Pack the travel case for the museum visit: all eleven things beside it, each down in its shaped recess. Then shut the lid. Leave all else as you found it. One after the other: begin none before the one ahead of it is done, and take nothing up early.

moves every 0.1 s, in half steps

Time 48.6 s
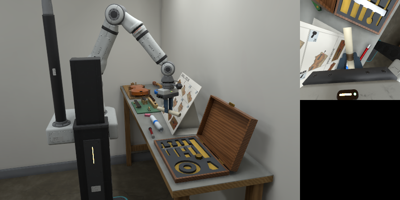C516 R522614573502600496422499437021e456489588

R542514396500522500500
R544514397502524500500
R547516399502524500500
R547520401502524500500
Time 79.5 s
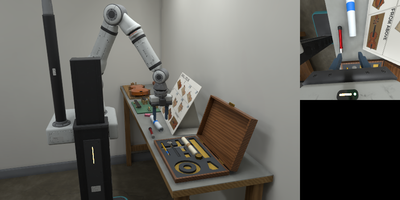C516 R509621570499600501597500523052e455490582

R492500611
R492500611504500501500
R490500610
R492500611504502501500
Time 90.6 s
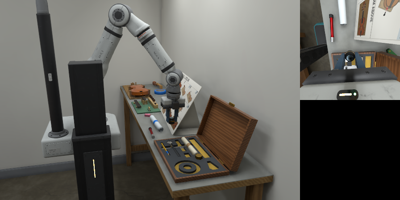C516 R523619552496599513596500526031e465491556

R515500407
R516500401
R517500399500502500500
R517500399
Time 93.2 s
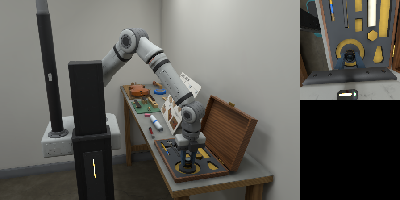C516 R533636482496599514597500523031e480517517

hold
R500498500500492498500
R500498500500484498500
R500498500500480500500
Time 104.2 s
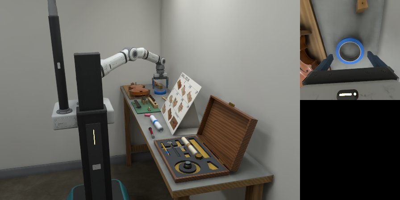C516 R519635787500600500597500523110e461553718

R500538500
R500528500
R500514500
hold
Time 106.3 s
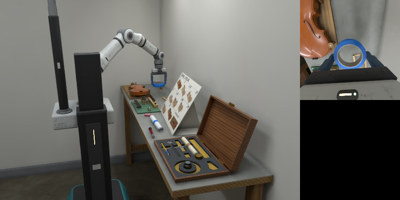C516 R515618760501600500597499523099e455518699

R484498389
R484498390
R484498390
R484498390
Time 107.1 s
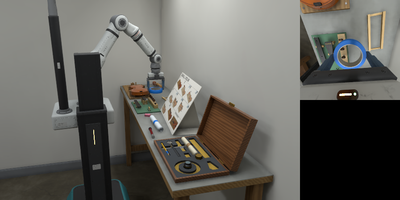C516 R508619712500600500597500523099e448498674

R488498389
R488498391
R490498390
R494498391
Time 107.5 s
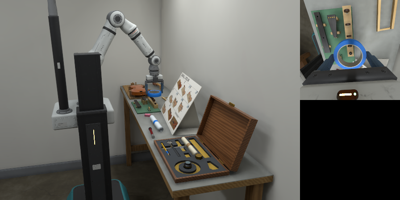C516 R504618685500600500597500523099e445493662

R496500389
R500500390
R502498390500500500500
R503498388
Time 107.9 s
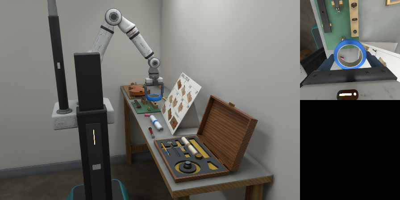C516 R503618661500600501597500523099e443490651

R503500388
R505500389
R505498389
R505498389
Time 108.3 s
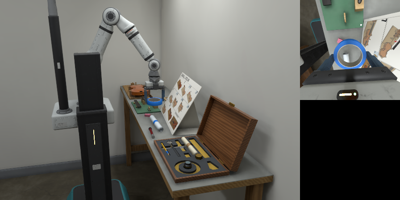C516 R503618637500600501597500523099e443490641

R505500389
R506500389
R506500389
R505500389
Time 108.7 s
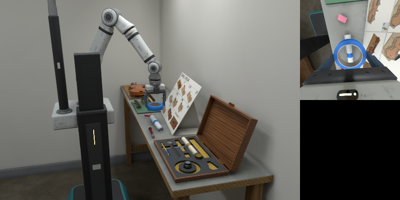C516 R504618615500600501597500523099e444492630

R506500389
R505500395
R505500417
R503498445
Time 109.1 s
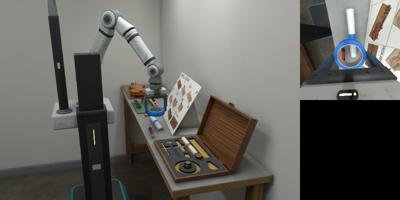C516 R504619591500600501597500523099e446495620

R503498474
hold
hold
hold
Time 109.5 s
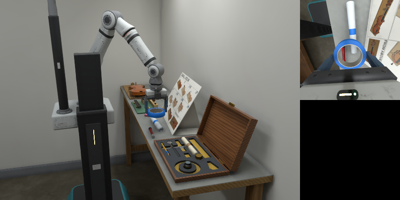C516 R504618587500600500597500523099e446495619

hold
B498500500
B494500499
B489500499
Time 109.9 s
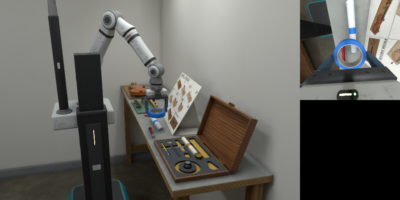C516 R505618586500600500597500523099e446495618

B485500498
B481500497
B476500496
B472500494
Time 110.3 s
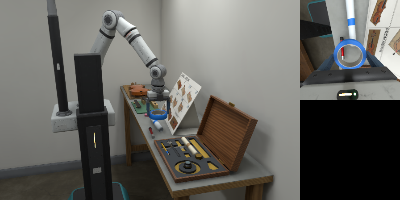C516 R507618578500600500597500523099e449495610

B469500493
B466501493
B462501493
B459502494
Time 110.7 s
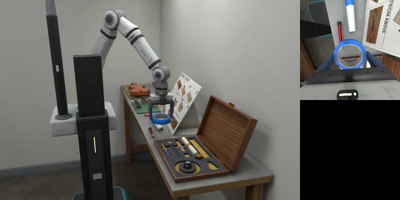C516 R511618560500600500598500521099e453495595

B457502495
B455502497
B454502498
B453502499
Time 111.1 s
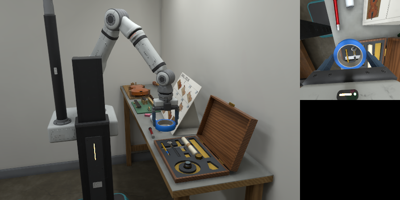C516 R515618538500600500598500519099e457495575

B452502500
B451502500
B452503500
B453503500
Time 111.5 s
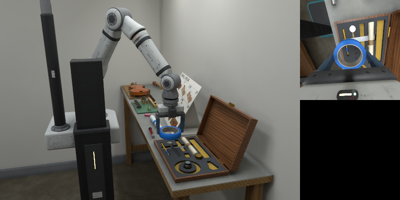C516 R518618519500600500599500517099e462495554

B454503503
B455503505
B457503504
B459503505
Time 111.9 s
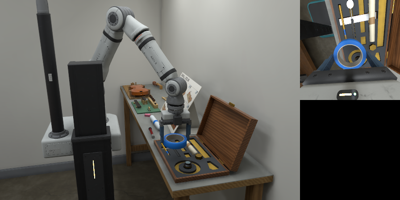C516 R522618495500600500599500515099e466495534

B462503505
B465503506
B468503507
B471503507
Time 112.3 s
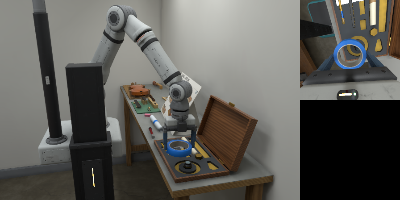C516 R524618481500600500599500514099e469495518

B475503507
B480503508
B484503508
B488503507
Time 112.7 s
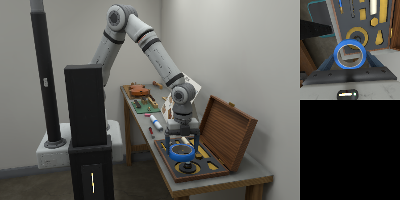C516 R526618472500600500599500514099e470495509

B493503507
hold
hold
hold
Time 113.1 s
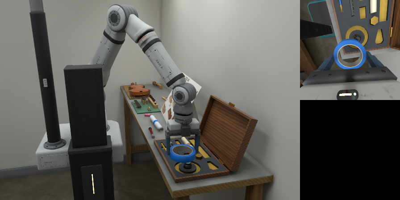C516 R526618471500600500599500514099e471495507

hold
R509500516500496500500 B500500500
R520504533500490500500
R530518543500488500500
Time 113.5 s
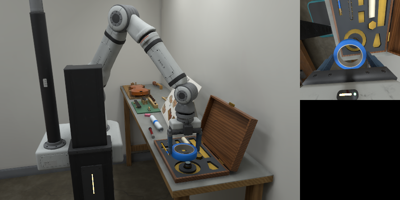C516 R529619476500600500598500519099e472496509

R532534545500488498500
R522548533
R509556518500498500500
R503546507
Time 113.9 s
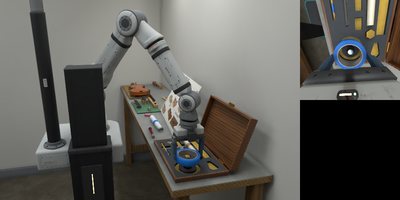C516 R533629481500600500597500523099e479500509

R502530500
R500514500
hold
hold
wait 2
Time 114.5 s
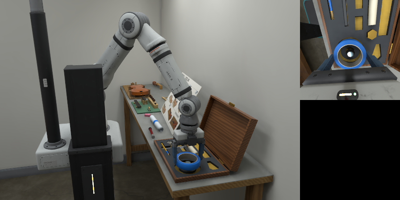C516 R533633482500600500597500523099e482502508

R500510500
R500520498
R500522498
R500516500
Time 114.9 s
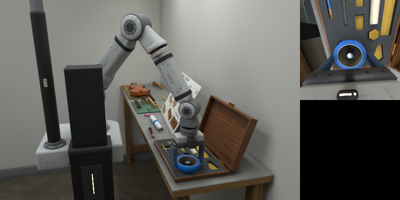C516 R533636481500600500597500523099e484504507

R500514502
R500514500
hold
hold
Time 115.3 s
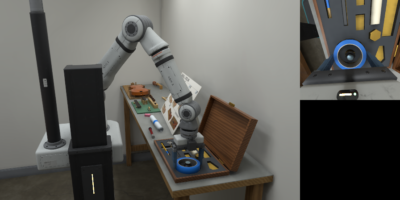C516 R533638482500600500597500523099e485505506

R500506498500500500510
R500506498500500500509
hold
hold
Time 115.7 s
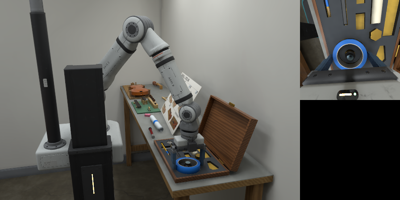C516 R533639481500600500597500523108e485505506

hold
hold
hold
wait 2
R500498500494500499500
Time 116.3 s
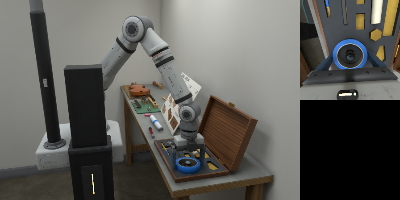C516 R533639481500600499597500523108e485505506

R500496500490500498500
R500496502489498496500
R500498502490498498500
hold
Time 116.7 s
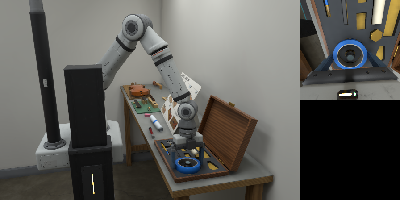C516 R533638481502600492597500524108e485504509

hold
hold
R500500500500500500492
hold
hold
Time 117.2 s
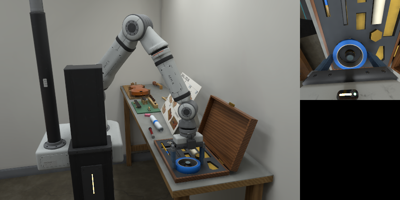C516 R534638481501600492597501524106e485504509

hold
R500498500
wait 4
R500500502
R499500504502500500500
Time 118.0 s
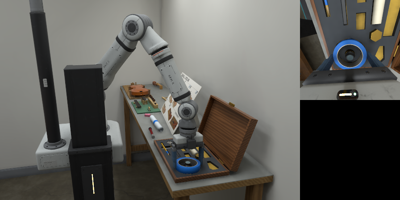C516 R534638481501600492597501524101e485504509

R500502502506500501500
R500504500510502502500
R500504498510502502500
R500502500508500502500
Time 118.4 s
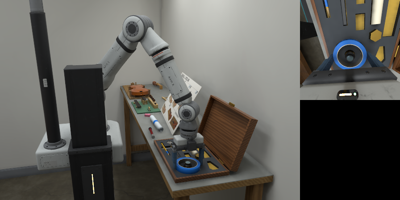C516 R534639482500600498597500523101e486505507

R500500500
R500500500502500498500
hold
R500498500500500500500
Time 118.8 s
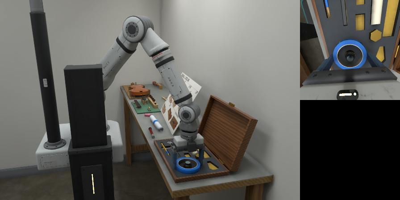C516 R533640482500600500597500523101e485505506

hold
hold
R500500500500500500508
hold
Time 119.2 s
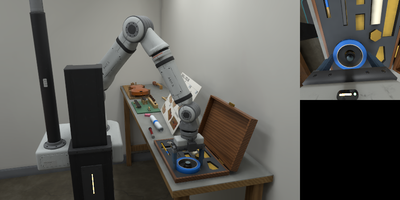C516 R534639482500600500597500523104e486505506

hold
hold
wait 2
R500470500
R500440502
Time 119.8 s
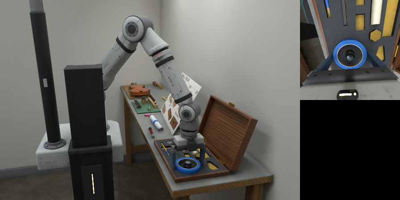C516 R534637482500600500597500523109e484504507

R491420514
R481418533
R465446560
R451484582
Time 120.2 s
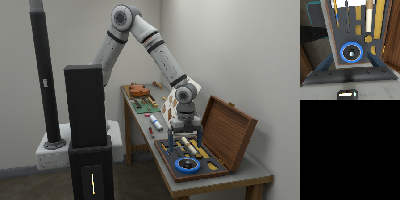C516 R529622489501600500597500523109e473494515

R453520580
R462540564
R478548536
R491544513
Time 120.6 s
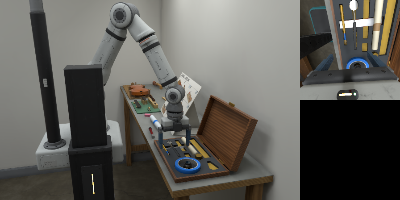C516 R522629502500600500597500523109e473493520

R498526502
hold
hold
hold
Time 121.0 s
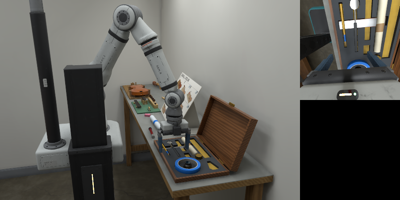C516 R521632503500600500597500523109e475495519

hold
R502518500
R504534503
R504536501
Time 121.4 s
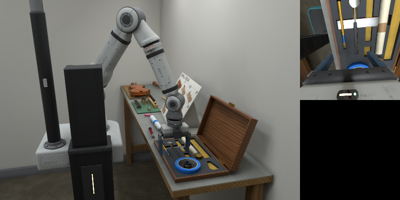C516 R522637503500600500597500523109e478497518

R502530500
R498526502
R500522502
R500512500
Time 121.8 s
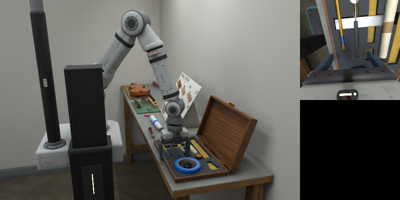C516 R522642503500600500597500523109e483500517

hold
hold
R500498500500500500460
R500498500500500500460
R500500500500500500460
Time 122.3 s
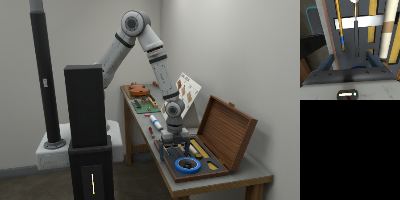C516 R522642503500600500597500523099e483500516

R500500500500500500460
R500500500500500500490
R500500500500500500490
R500500500500500500490
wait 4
R487494493
R475490485
